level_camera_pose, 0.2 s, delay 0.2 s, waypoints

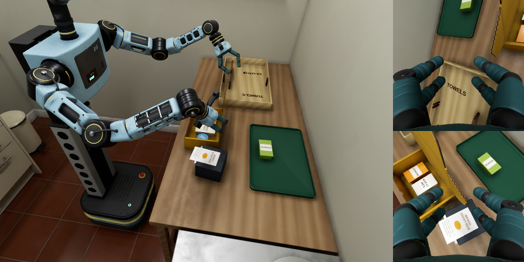R 78 597 678, 45 76 46, 72 0 -70, 44, tips 19 -30 131, 19 30 131, -19 30 131, -19 -30 131. L 185 572 1062, 52 72 -45, -83 54 -11, 44, tips 19 30 131, 19 -30 131, -19 -30 131, -19 30 131. Base. Camera 1679, 0 69 73, 100 0 0
R520649419545576546572500430044t500500500i500500500m500500500r500500500 L546643516552572455417554489044t500500500i500500500m500500500r500500500 B500500500

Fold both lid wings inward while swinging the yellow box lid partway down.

R520649420545576546572500430043t500500501 L534649507528577442410500457044t500500499
